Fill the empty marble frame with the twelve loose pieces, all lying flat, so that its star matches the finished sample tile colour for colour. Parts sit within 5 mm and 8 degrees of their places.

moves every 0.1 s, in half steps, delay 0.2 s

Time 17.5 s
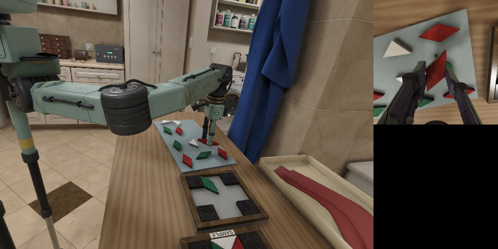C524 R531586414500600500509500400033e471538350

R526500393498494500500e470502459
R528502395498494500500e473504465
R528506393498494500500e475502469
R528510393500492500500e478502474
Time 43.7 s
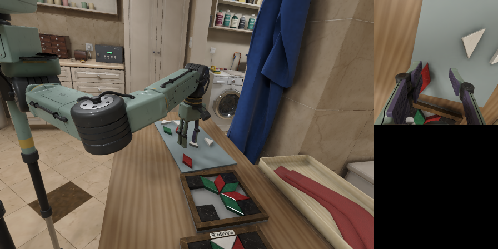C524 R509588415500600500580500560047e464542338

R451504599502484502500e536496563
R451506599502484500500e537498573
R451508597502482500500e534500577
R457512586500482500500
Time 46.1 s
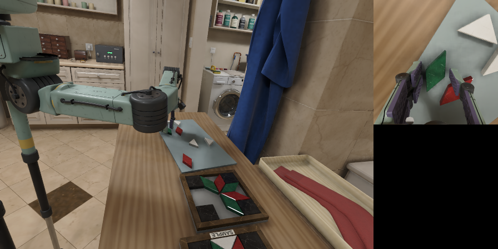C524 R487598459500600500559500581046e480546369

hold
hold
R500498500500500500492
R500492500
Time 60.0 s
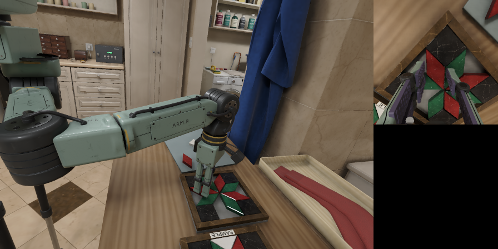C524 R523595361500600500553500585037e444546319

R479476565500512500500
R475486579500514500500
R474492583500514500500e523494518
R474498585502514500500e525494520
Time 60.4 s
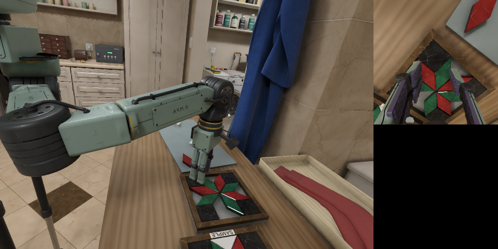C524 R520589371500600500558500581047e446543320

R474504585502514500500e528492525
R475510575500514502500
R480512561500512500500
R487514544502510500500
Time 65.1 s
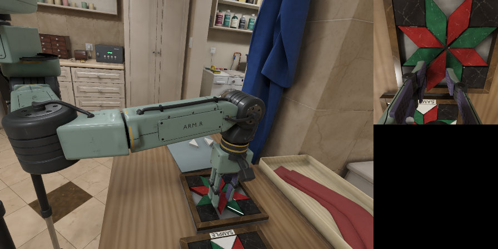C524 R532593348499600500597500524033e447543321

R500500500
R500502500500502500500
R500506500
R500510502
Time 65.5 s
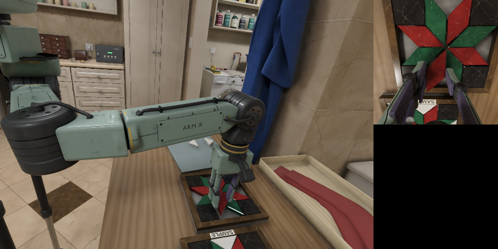C524 R532594348500600500597500523033e447543321

R500512502
R500510500
R500508500
R500506500
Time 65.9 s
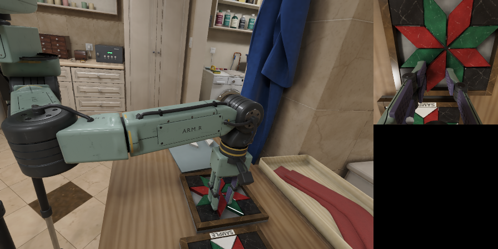C524 R532595348500600500597500523033e447544321

R500504500
hold
hold
R500500500500500500510
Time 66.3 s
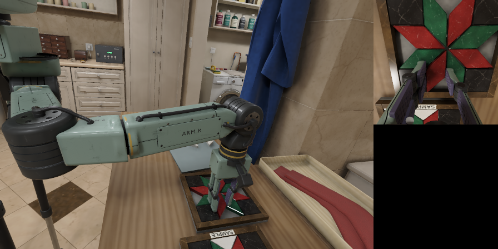C524 R532597348500600500597500523033e446545321

R500500500500500500504
R500498500
R500492500
R500486502500500500510
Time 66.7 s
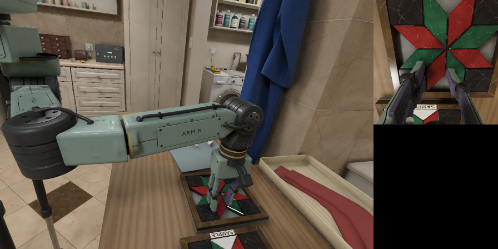C524 R532597348500600500597500523037e446545321

R498478512
R495470530
R490470557
R487476581500498500500e514486512
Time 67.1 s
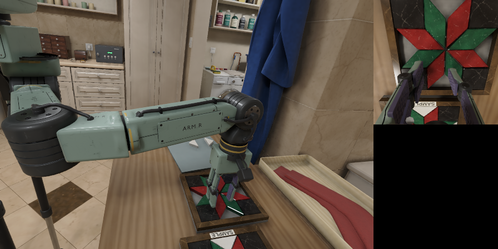C524 R532593350500600500597500522046e447544321

R484484597e519484517
R480488608e525488522
R480494608e530492527
R482496609500498500500
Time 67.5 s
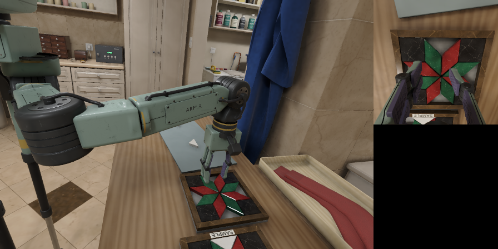C524 R529588368500600500597500523047e450540324

R482498609
R480500610e541500543
R480502610e541494547
R480504610e542498552
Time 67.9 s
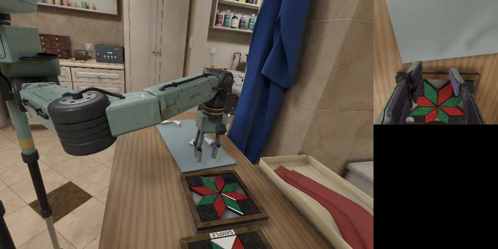C524 R525588392500600500597500524047e457540331

R482508609502498500500e541500556
R482510607e541502560
R482510594e535502557
R485512577e528500549
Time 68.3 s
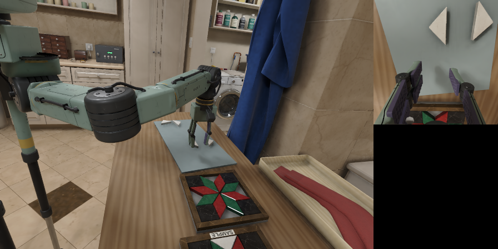C524 R521589413500600500597500525047e466539342

R489514555e519506534
R494514534
R498508514
hold
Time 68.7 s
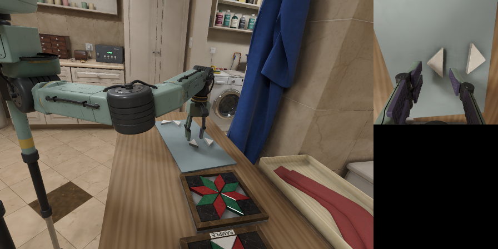C524 R518592431500600500597500525047e473539353

R500500500500498500500
hold
hold
R500508498
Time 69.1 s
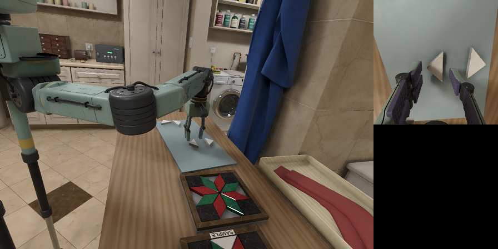C524 R517592432500600500597500525047e473540354

R500518500
R500524500500498500500
R500526500
R500518500
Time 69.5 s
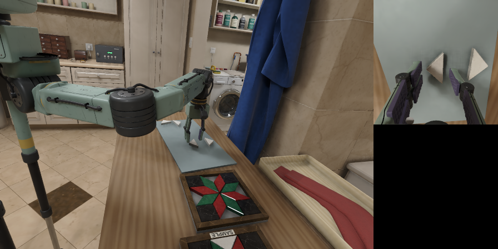C524 R517595432500600500597500526047e473541354

R500510500
R500504500
R500502500
R500500500500500500475
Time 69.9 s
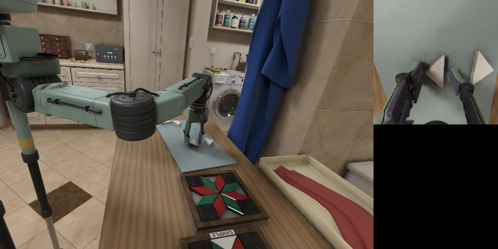C524 R517598432500600500596500527047e473543353

hold
hold
hold
hold
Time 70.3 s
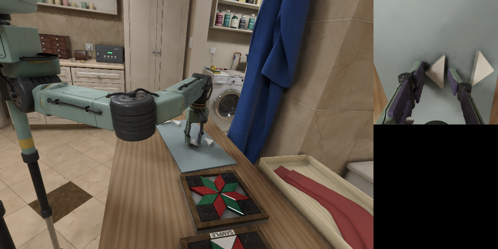C524 R517598432500600500596500527038e473544353

hold
hold
hold
R500498500500500500492
R500492500
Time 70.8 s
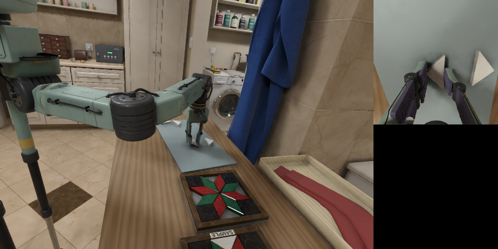C524 R517598432500600500596500527029e473544353

R502484498
R506470491
R510462477e493474491
R522462453500502500500e486474477
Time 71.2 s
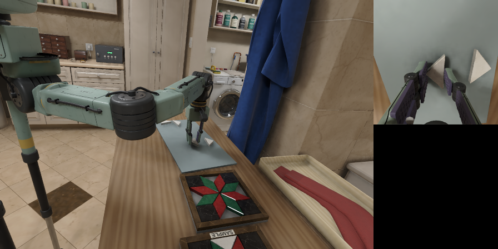C524 R518596432500600500596500527028e473543353

R534468433e481482468
R540476419
R543482412
R545492410500502500500
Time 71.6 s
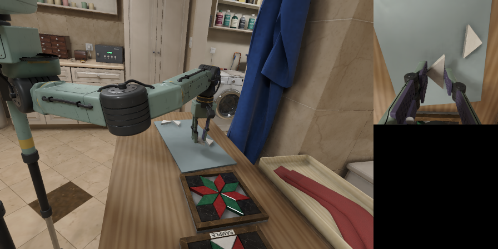C524 R523588421500600500597500526028e471538349

R545496410e482498473
R545500410498502500500e484496477
R543500412e487498482
R543504410e488502484
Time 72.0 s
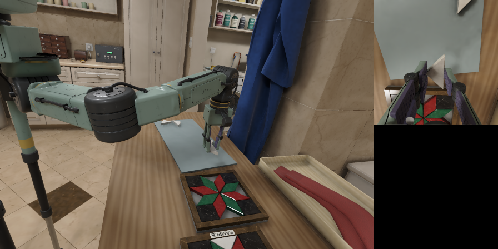C524 R532586403500600501597500525028e466539342

R543506410e492502488
R545510410500502500500e493502493
R543512414
R539516421498502498500
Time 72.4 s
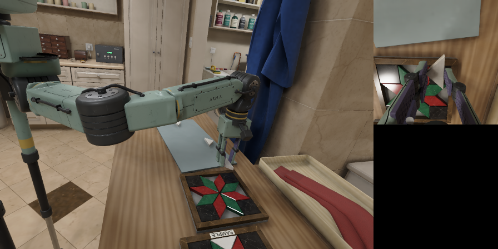C524 R541587384499600500597500524028e464539339

R531520438
R521522459
R514522476
R508514491
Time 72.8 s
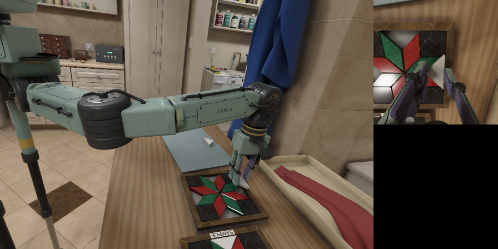C524 R550591366500600501597500523028e464541339

hold
R500498500
hold
hold
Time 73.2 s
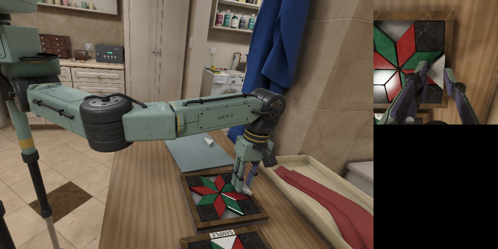C524 R551594364500600500597500523028e465542339

hold
R500504502
R500508502
R500512500
R500510500
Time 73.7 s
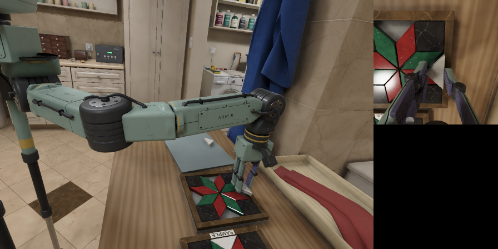C524 R551594364500600500597500523028e465543339

R500510500
R500510500e502496500
hold
hold
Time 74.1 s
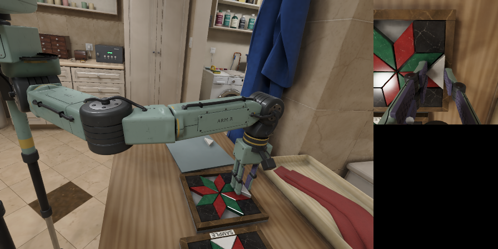C524 R551596364500600500597500523028e465544339

hold
R500500500500500500510
R500500500500500500504
hold
R500494500
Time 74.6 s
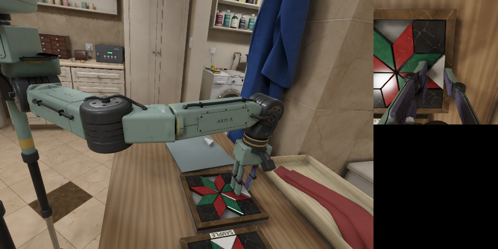C524 R551597364500600500597500523029e465543339

R500488500500500500514
R499480508
R497472520
R491470543
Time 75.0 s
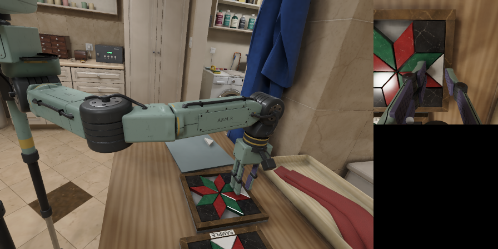C524 R551596364500600500597500523033e465543339

R487474569
R484480586e515486521
R482486596e516486525
R482492596
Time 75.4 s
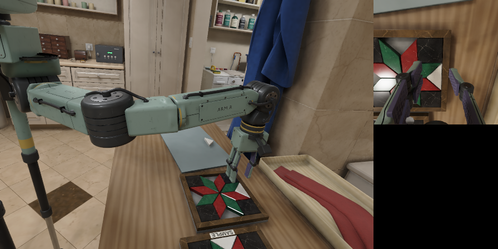C524 R550590372500600500597500523047e466540341

R481496600
R481500600
R482500598e520496538
R482502598e523494544
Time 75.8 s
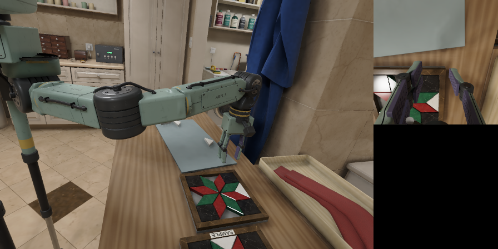C524 R546588394500600500597500523047e469539347

R482502596500498500500e524498549
R481506600e522504550
R481508600e521502554
R483512588e520506552
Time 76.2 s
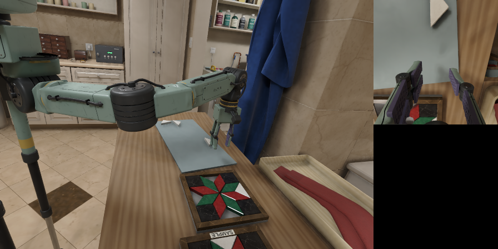C524 R542588412500600500597500523046e474538356

R485512577e515502545
R489512553
R492514535
R497512518
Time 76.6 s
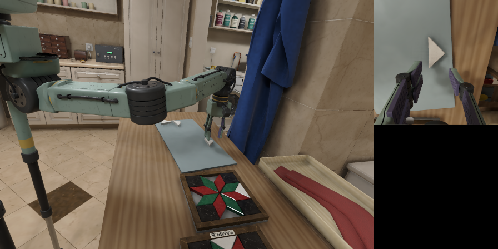C524 R538590434500600499597500524046e479539367

hold
hold
R500498500
hold
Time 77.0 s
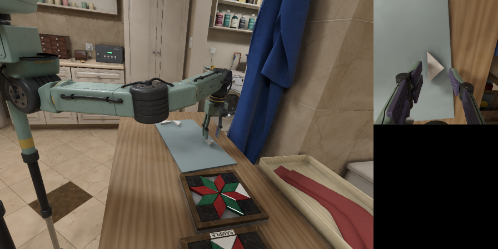C524 R537592439500600500597500524047e480540370

R500502500
R500512500
R500520500
R500524500
R500524500
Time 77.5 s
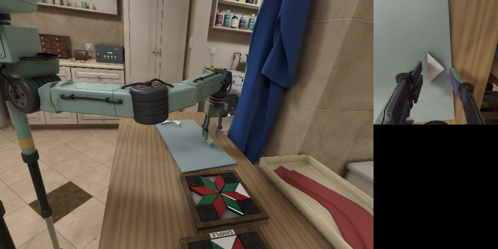C524 R537593440500600500597500524046e480541370

R500518500
R500510500
hold
hold
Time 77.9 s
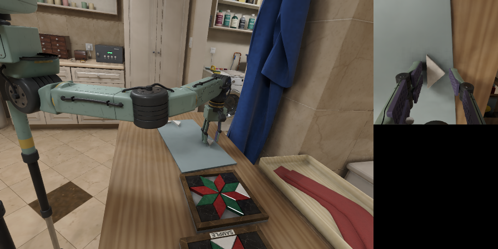C524 R537598440500600500597500524047e480543370

R500500500500500500479
hold
hold
hold
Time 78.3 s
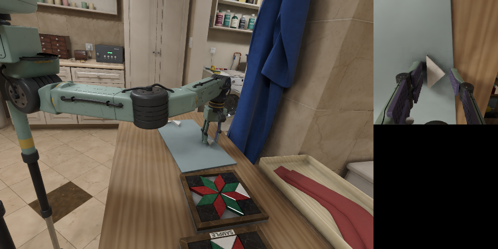C524 R537598440500600500597500524044e480544370

hold
hold
R500498500
R500490500500500500491
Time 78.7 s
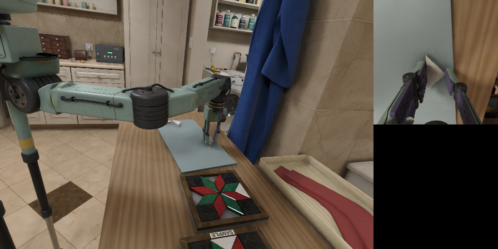C524 R537598440500600500597500524032e480544370

R500480498500502500500
R499468492500510500500
R499460482500518500500e494474487
R497462467502528500500
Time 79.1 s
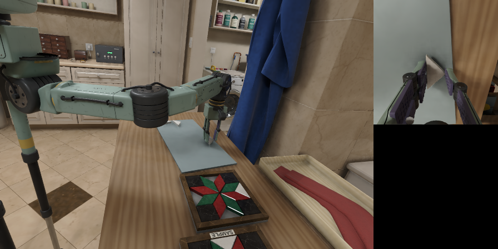C524 R537595439500600500597500522032e480543370

R495470455500536502500
R493478446500538502500
R493484442500538500500
R493492442500538500500e481494454
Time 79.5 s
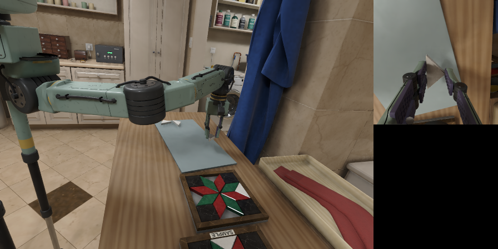C524 R536588431500600500600500500031e478539365

R493498442500538502500e479490456
R493500442500538502500
R493498442500538500500
R493498442500538500500
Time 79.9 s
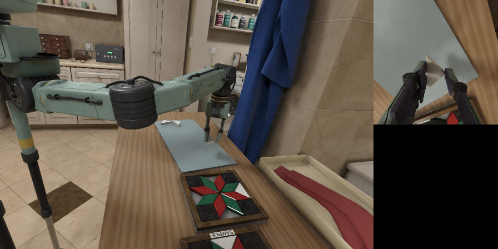C524 R535587419500600500596500471031e474537355

R494500440500538500500
R495500442500538502500
R493500442500540502500e474494463
R493500442500538500500
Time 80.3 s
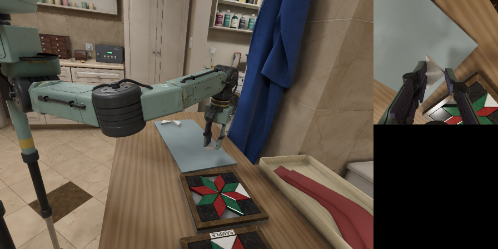C524 R533586406501600500584500445031e468537345

R493500442498536500500
R494504440500538502500
R494508440500538502500
R493510442500538500500e473498469
